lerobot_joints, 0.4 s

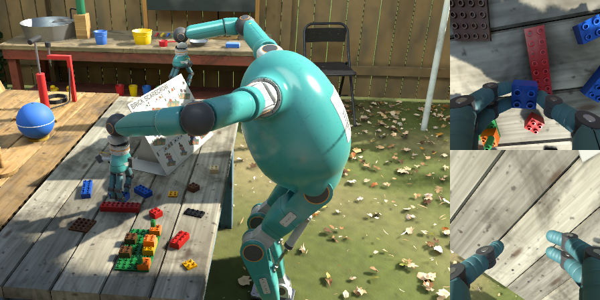R joints 114 93 -94 87 105 -79 -36, 525 -457 150, 1 0 -100, 61 79 1, 54, tips 0 -36 146, 12 35 147, -12 35 146. L joints 80 99 -67 103 -85 74 -70, 462 452 78, 1 3 -100, -10 -99 -3, 25, tips 0 21 144, 12 -22 146, -12 -22 146. Torso joints 391. Base. Camera -127 1733 887, 18 -89 -43, -98 -20 0
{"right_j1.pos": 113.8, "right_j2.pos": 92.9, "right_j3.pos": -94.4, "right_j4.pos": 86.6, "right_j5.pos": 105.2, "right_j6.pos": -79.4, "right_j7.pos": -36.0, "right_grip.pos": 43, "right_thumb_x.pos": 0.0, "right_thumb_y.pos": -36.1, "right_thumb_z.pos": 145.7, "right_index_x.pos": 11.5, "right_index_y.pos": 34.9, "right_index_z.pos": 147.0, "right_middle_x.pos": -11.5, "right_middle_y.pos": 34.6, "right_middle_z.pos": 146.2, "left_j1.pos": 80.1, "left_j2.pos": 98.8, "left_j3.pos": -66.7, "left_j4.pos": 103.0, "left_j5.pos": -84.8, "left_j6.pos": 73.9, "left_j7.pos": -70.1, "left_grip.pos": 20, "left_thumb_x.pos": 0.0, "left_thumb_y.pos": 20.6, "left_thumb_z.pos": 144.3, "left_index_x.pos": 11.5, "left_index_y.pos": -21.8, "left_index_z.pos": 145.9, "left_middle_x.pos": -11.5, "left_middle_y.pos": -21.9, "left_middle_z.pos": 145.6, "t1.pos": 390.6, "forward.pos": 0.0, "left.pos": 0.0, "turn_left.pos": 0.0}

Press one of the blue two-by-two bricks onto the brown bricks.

{"right_j1.pos": 113.8, "right_j2.pos": 92.8, "right_j3.pos": -94.5, "right_j4.pos": 86.6, "right_j5.pos": 105.2, "right_j6.pos": -79.4, "right_j7.pos": -36.0, "right_grip.pos": 42, "right_thumb_x.pos": 0.0, "right_thumb_y.pos": -36.1, "right_thumb_z.pos": 145.7, "right_index_x.pos": 11.5, "right_index_y.pos": 34.8, "right_index_z.pos": 147.0, "right_middle_x.pos": -11.5, "right_middle_y.pos": 34.9, "right_middle_z.pos": 146.2, "left_j1.pos": 72.8, "left_j2.pos": 109.6, "left_j3.pos": -68.7, "left_j4.pos": 99.5, "left_j5.pos": -77.6, "left_j6.pos": 66.6, "left_j7.pos": -77.6, "left_grip.pos": 8, "left_thumb_x.pos": 0.0, "left_thumb_y.pos": -3.0, "left_thumb_z.pos": 133.4, "left_index_x.pos": 11.5, "left_index_y.pos": -1.9, "left_index_z.pos": 138.8, "left_middle_x.pos": -11.5, "left_middle_y.pos": -2.4, "left_middle_z.pos": 138.8, "t1.pos": 390.6, "forward.pos": 0.0, "left.pos": 0.0, "turn_left.pos": 0.0}
